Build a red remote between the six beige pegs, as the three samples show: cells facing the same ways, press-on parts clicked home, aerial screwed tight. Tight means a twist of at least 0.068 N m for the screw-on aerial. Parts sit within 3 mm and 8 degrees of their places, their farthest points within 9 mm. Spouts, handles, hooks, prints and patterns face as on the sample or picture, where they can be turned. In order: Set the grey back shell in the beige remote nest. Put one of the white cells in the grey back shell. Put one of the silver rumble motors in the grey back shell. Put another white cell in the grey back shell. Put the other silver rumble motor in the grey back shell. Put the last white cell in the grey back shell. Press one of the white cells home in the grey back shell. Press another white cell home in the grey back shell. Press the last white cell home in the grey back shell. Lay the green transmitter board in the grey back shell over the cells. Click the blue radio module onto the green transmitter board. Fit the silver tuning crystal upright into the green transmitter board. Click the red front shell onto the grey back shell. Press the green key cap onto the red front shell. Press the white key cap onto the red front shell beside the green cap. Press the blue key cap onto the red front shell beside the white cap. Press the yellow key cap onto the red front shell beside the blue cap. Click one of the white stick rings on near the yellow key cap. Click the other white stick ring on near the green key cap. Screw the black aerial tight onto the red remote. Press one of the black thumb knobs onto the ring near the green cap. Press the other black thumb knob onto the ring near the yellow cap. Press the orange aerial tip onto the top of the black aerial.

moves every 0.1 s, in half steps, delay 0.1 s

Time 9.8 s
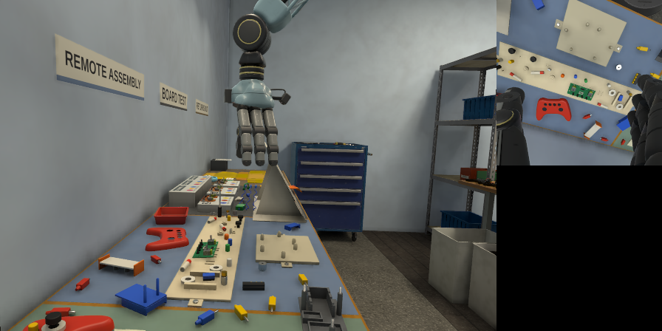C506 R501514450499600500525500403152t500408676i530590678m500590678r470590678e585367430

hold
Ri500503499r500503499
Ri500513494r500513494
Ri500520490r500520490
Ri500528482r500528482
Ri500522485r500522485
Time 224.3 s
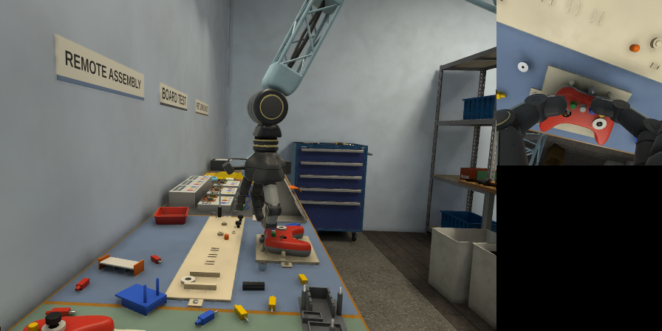C506 R507556438500600503487497599030t500472657i530624658m500525660r470625657e568389438

R429508416502576501500e433514409
R429508416502578501500r500503497e439518411
R429508416502578501500e443520410
R429508414502576501500e446524409
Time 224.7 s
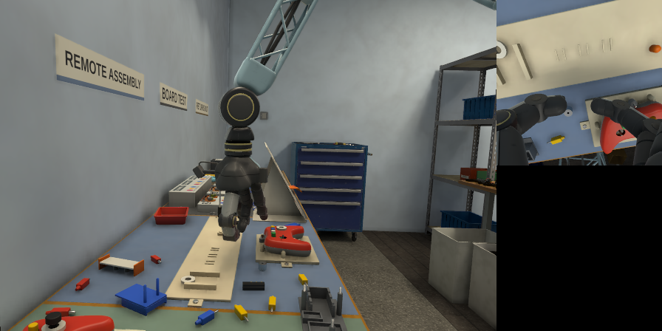C506 R494558423502600503535496594030t500472657i530625657m500525660r470621660e558391424

R429508416502570501500r500505496e450528414
R430510419502564501500e455532420
R438516427502552501500r500503497e460536432
R448520437502538501500
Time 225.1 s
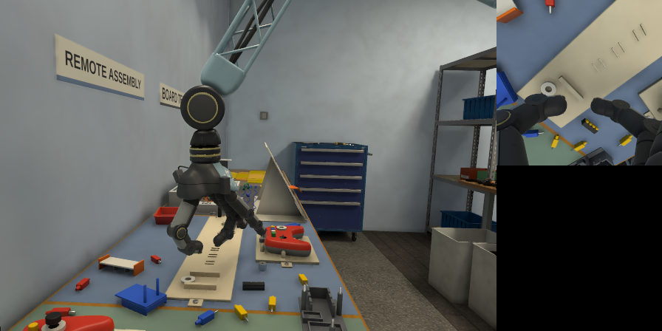C506 R478560404504600503578495563030t500472657i530625657m500525660r470625656e545399403

R466528461500522500500
R480530477500510500500r500499500
R493522494
R499508498
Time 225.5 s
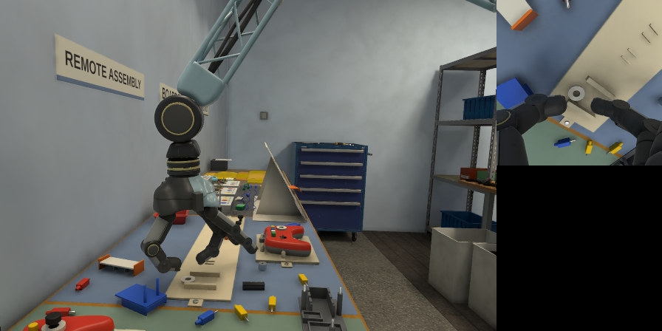C506 R473565398505600503584494554030t500472657i530625657m500525660r470624657e541404398

Rr500501500
Rr500500501
R499502502r500500501
R500510500
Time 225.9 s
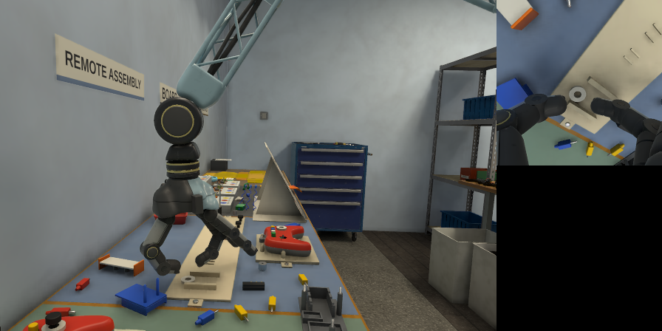C506 R473566398505600503584495554030t500472657i530625657m500525660r470625657e541405398

R500518500
R501522498
R498520499
R500516500r500501499
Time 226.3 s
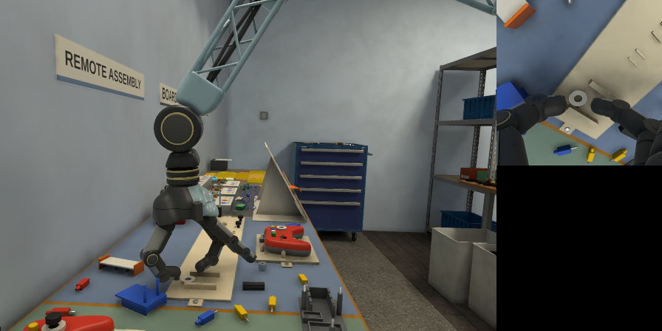C506 R473569398505600503584495554030t500472657i530625657m500525660r470624658e539407398

R500512500
hold
hold
Rr500502498
hold
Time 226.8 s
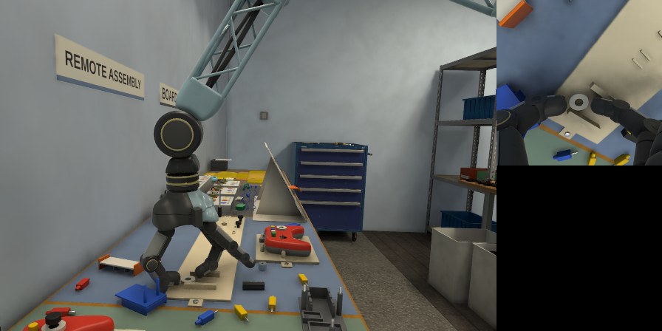C506 R473571398505600503584495554030t500472657i530625657m500525660r470623659e539409397

Rt500502500m500498500
Rt500505500m500495500r500502498
hold
Rm500495500
Rt500503500m500496500
Rt500503500
